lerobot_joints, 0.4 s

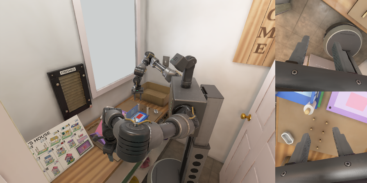R joints 119 39 -115 130 -71 14 83, 422 -260 238, 0 1 -100, 100 8 0, 45. L joints 127 51 -128 120 -72 16 -32, 448 369 242, 0 -1 -100, -11 -99 1, 46. Torso joints 761. Base. Camera 217 827 924, 16 -86 -48, -98 -18 -1
{"right_j1.pos": 119.4, "right_j2.pos": 39.4, "right_j3.pos": -115.5, "right_j4.pos": 129.5, "right_j5.pos": -70.8, "right_j6.pos": 13.8, "right_j7.pos": 82.8, "right_grip.pos": 41, "left_j1.pos": 126.7, "left_j2.pos": 50.9, "left_j3.pos": -127.7, "left_j4.pos": 119.8, "left_j5.pos": -71.9, "left_j6.pos": 15.7, "left_j7.pos": -32.2, "left_grip.pos": 42, "t1.pos": 760.8, "forward.pos": 0.0, "left.pos": 0.0, "turn_left.pos": 0.0}

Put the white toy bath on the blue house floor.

{"right_j1.pos": 116.7, "right_j2.pos": 42.9, "right_j3.pos": -119.3, "right_j4.pos": 129.4, "right_j5.pos": -69.7, "right_j6.pos": 8.2, "right_j7.pos": 60.9, "right_grip.pos": 49, "left_j1.pos": 126.8, "left_j2.pos": 50.8, "left_j3.pos": -127.6, "left_j4.pos": 119.8, "left_j5.pos": -72.0, "left_j6.pos": 15.8, "left_j7.pos": -32.2, "left_grip.pos": 42, "t1.pos": 760.0, "forward.pos": 0.0, "left.pos": 0.0, "turn_left.pos": 0.0}
